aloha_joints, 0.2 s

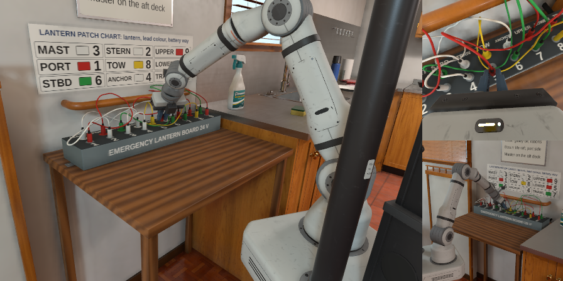R joints -34 24 100 -41 25 59, 637 318 115, 63 9 -77, 15 -99 0, 13. Torso joints 382. Base. Camera -376 521 392, 87 -35 -33, -35 -93 6
[-0.599, 0.423, 1.737, -0.723, 0.438, 1.025, 0.12, 0.382, 0.000, 0.000, 0.000]

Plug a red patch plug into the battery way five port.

[-0.596, 0.445, 1.738, -0.754, 0.421, 1.057, 0.06, 0.382, 0.000, 0.000, 0.000]
